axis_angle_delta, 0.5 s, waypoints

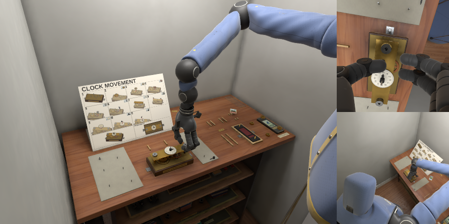R 624 -118 961, 0 0 -100, -89 45 0, 22, tips 0 -23 159, 15 21 161, -15 21 160. Base. Camera 293 613 1630, 42 -74 -53, -86 -52 4

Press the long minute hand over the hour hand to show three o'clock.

position: -5.2 -4.2 -0.8; rotation: 0.00 0.00 1.00 53.8; gripper: 2.2; thumb: 0.0 0.0 0.0; index: 0.0 0.0 0.0; middle: 0.0 0.0 0.0
base: 0.0 0.0 0.0
